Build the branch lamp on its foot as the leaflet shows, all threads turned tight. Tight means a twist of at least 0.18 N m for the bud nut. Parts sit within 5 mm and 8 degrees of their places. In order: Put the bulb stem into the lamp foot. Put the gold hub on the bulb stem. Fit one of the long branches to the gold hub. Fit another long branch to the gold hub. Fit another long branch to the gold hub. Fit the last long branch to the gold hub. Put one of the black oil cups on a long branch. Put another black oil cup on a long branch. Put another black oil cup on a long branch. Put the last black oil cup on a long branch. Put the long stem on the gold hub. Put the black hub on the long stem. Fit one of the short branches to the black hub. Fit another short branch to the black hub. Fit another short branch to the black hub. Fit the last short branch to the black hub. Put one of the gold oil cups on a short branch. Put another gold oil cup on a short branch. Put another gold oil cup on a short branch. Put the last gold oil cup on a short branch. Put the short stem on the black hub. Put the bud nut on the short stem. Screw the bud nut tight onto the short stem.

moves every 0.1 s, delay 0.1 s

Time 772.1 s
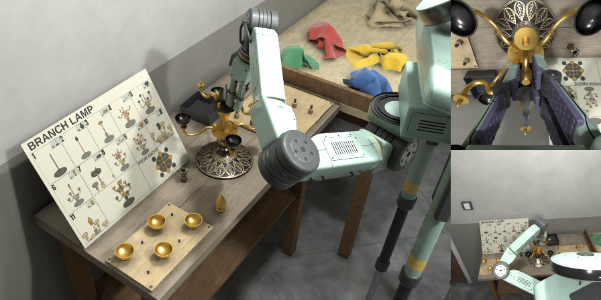C541 R510693524481597513443500418015e533665432

hold
hold
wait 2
R500500500500500500511
hold
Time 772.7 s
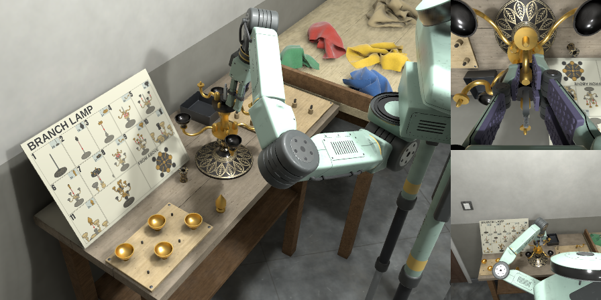C541 R510693524481597513443499418015e533665432

hold
hold
R501497500
R502489499
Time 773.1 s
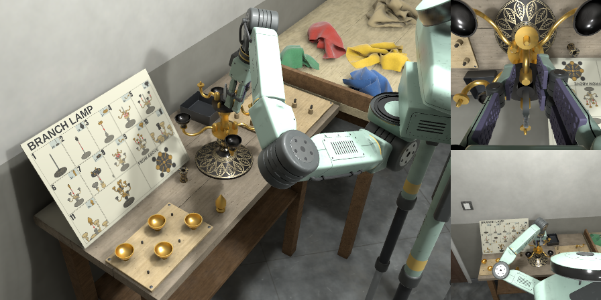C541 R510693524481597513443500418026e533665432

R504479499
R508469501
R512465511500496500500
R516471528500487500500
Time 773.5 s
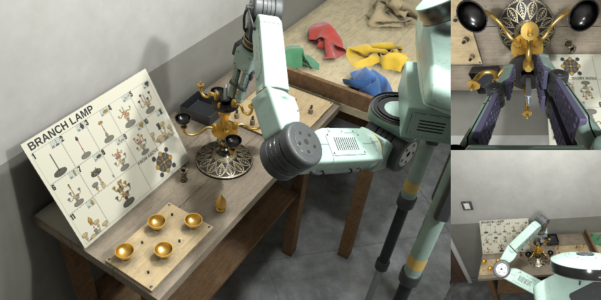C541 R513681525481597513444500417026e534658435

R519483544500479500500
R520495556501473500500e487473556
R520505562501470500500e479487569
R518513564501470501500e478496574
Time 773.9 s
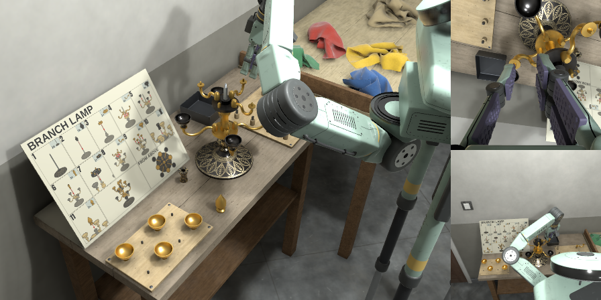C541 R521677543478597506472500404026e532647450

R517517564501471501500e483502576
R517520563501471501500e489506576
R516524562500471501503e499503573
R515526560500472501500e507500568
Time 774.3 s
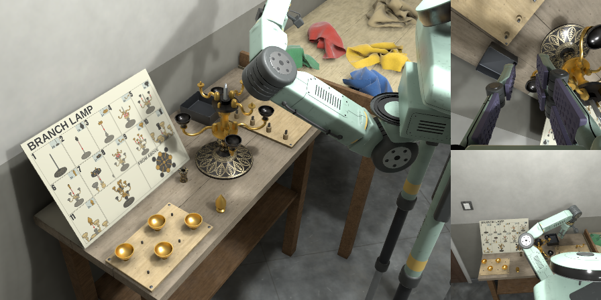C541 R529686573476597494520499402026e526647490

R515528560501472501500
R514531559501473501500
R513535558501473501500
R512538556501473501500
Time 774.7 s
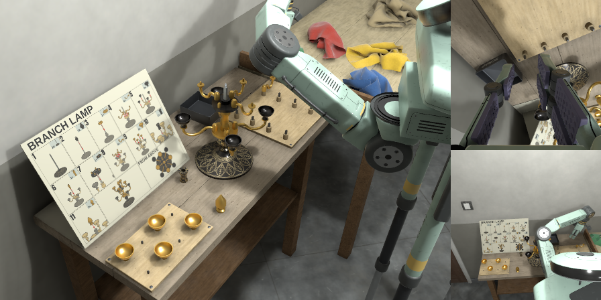C541 R536698598479597485557499418029e533651519

R510541551501475501500
R508545545501477501500
R505546534501482501500
R502543523501490500500
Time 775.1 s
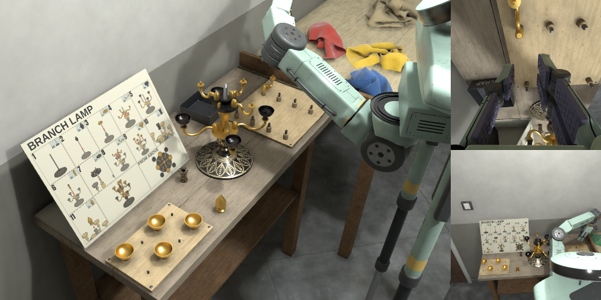C541 R540713615484596479579500439029e539659537

R499536512501497500500
R498528504
R498517500501500500500
R499508499
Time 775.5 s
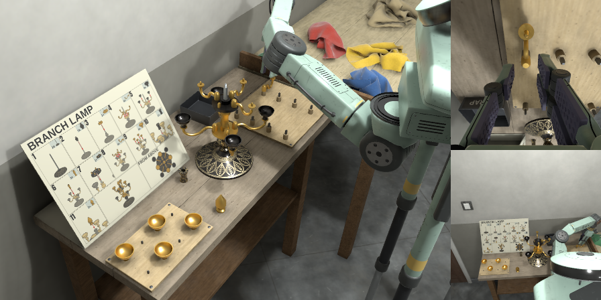C541 R540727620485596478582500443029e541668543

hold
hold
R498507498
R497514496
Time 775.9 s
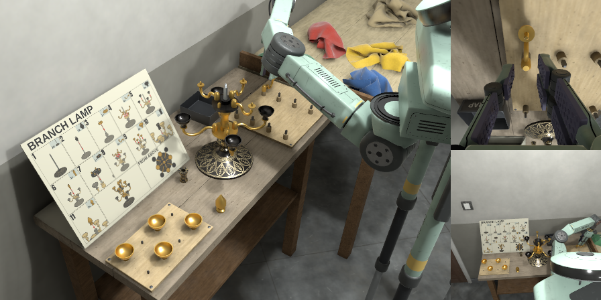C541 R540728620485597479582501443029e540669543

R496520494
R496521494500500499500
R497518495
R498513497
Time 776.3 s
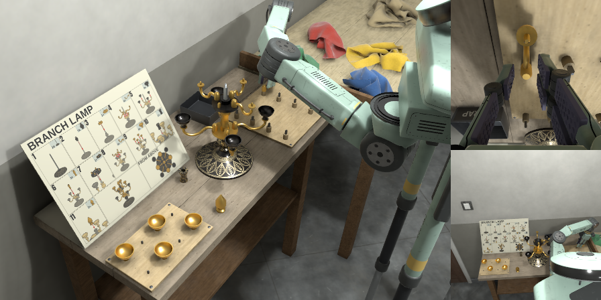C541 R538737617486597479582500443029e537672541

R499506499
R500502500
hold
R500500500500501500478
hold
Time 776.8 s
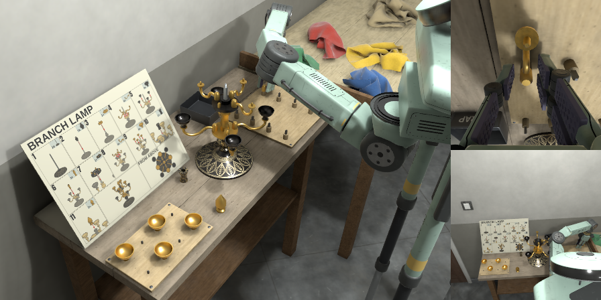C541 R538739617486597479582500443029e537673540

hold
hold
hold
hold
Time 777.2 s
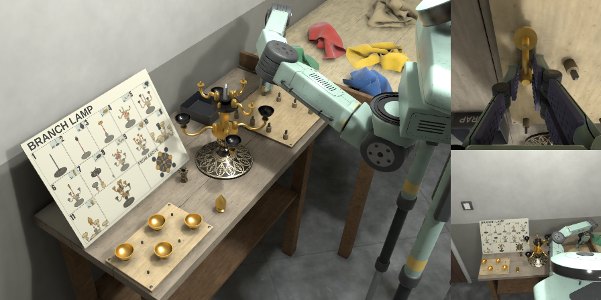C541 R538739617485597479582500442015e536673540

hold
hold
hold
hold
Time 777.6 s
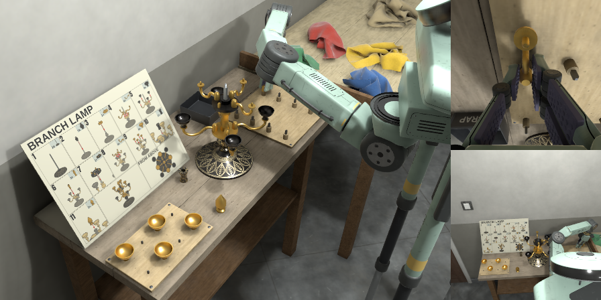C541 R538739617485597479582500442015e536673540

R500491500
R500481500
R500474499
R498473497501498501500
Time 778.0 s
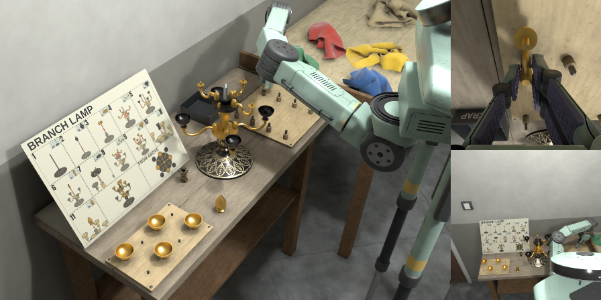C541 R538735617486597479582499442015e537671540

R494473492501491501500
R490472485501483500500
R485470478502474500500
R480466472503467501500
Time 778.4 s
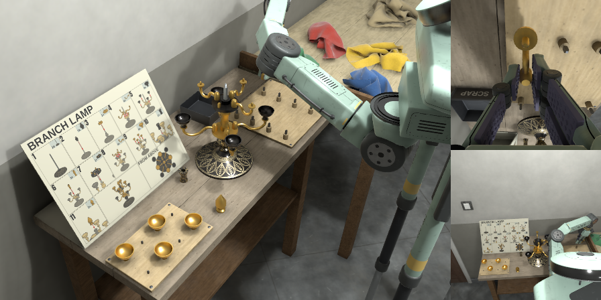C541 R535722613488597479590501457015e535664534

R478464467503463500500
R477465465503463500500
R475465462503461500500
R476465460503461499500
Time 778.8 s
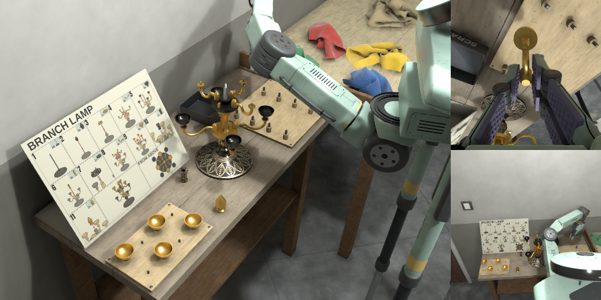C541 R527709601497598480600503502015e531657523

R476467460503462499500
R475468459502462499500e492489457
R476469458502463499500e492494457
R475471457502462499500e492498456
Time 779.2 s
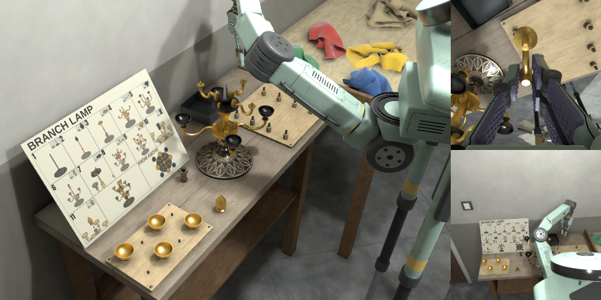C541 R515693582509599488579500561015e526650500

R476472456502462498500e496495456
R476474456501463498500e499497458
R476475454501462498500e501498458
R477477454501462498500e505495458
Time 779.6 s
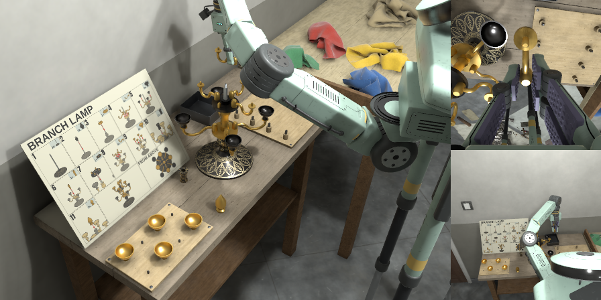C541 R504682563516599498535496594015e525648481

R478478454501462498500e505497460
R479481453500462498500e506500461
R480486454500462497500e509498463
R481489454500461497500e513496462
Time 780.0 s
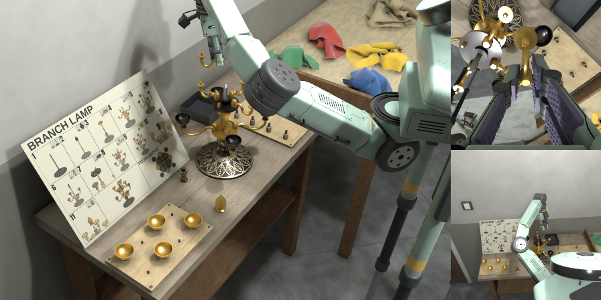C541 R496674546517598508487494599015e526648468

R485494456500462497500e510503462
R490501460499464497500e510505464
R495511467499467497500e513503465
R502519476499472497500e511509468
